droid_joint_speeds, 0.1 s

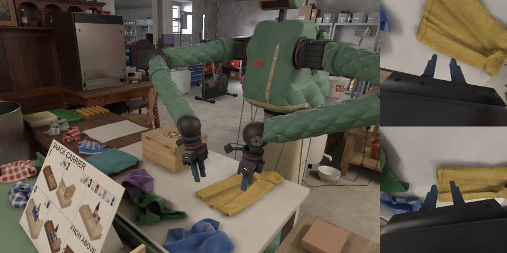R joints 86 12 -111 87 -82 58 -35, 740 165 91, -12 21 -97, -96 -28 6, 32. L joints 85 61 -109 113 86 -66 -22, 658 324 106, -7 -13 -99, -95 -30 11, 32. Torso joints 788. Camera 1325 798 616, -60 -72 -35, -77 63 2

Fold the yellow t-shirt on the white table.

[-0.01, -0.06, -0.06, -0.03, 0.03, 0.02, 0.55, 0.71, -0.15, -0.20, 0.13, -0.41, 0.21, 0.06, -0.90, 0.71, 0.014]
